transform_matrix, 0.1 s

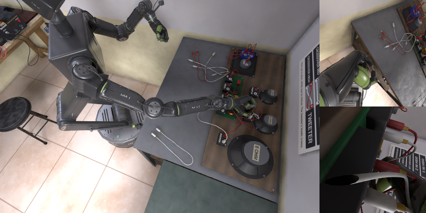R 745 -534 46, 51 -75 -42, 84 54 4, 0, tips 14 35 106, 19 56 109, 7 45 63, -10 43 56, -22 42 51. L 478 50 119, -16 -87 -46, -68 -24 70, 4, tips 17 -33 107, 18 -61 108, 7 -43 74, -10 -40 66, -21 -40 59. Base. Camera 256 -732 807, 7 47 -88, 94 -32 -9
right matrix: -0.196 0.838 0.510 0.745 0.369 0.545 -0.753 -0.534 -0.909 0.040 -0.416 0.046; gripper: 0.000; thumb: 0.014 0.035 0.106; index: 0.019 0.056 0.109; middle: 0.007 0.045 0.063; ring: -0.010 0.043 0.056; little: -0.022 0.042 0.051
left matrix: 0.717 -0.678 -0.162 0.478 -0.423 -0.239 -0.874 0.050 0.554 0.696 -0.458 0.119; gripper: 0.004; thumb: 0.017 -0.033 0.107; index: 0.018 -0.061 0.108; middle: 0.007 -0.043 0.074; ring: -0.010 -0.040 0.066; little: -0.021 -0.040 0.059
base: 0.000 0.000 0.000

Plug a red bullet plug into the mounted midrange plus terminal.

right matrix: -0.190 0.838 0.511 0.743 0.363 0.544 -0.756 -0.531 -0.912 0.042 -0.408 0.049; gripper: 0.005; thumb: 0.014 0.031 0.107; index: 0.018 0.060 0.108; middle: 0.007 0.045 0.064
left matrix: 0.717 -0.678 -0.161 0.477 -0.423 -0.239 -0.874 0.049 0.554 0.695 -0.458 0.119; thumb: 0.017 -0.033 0.106; middle: 0.007 -0.044 0.073
base: 0.000 0.000 -0.001
